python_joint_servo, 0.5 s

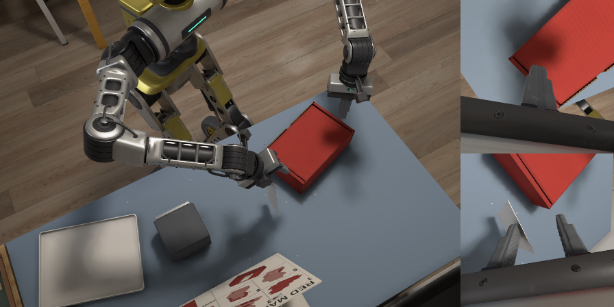R joints 117 48 -124 95 124 -46 -120, 527 -169 156, 26 48 -84, 41 73 55, 50. L joints 110 25 -112 75 115 -69 -14, 556 100 162, 13 -21 -97, -85 -53 0, 0. Torso joints 354. Base. Camera 792 -608 1235, -33 34 -88, 76 65 -4
right.servo_j([2.051, 0.837, -2.171, 1.657, 2.164, -0.801, -2.097])
right.gripper.move(0.050)
left.servo_j([1.920, 0.438, -1.958, 1.308, 1.999, -1.201, -0.243])
left.gripper.move(0.000)
torso.move(0.354)
base.move(0.000, 0.000, 0.000)

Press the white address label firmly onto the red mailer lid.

right.servo_j([2.057, 0.806, -2.177, 1.634, 2.159, -0.829, -2.082])
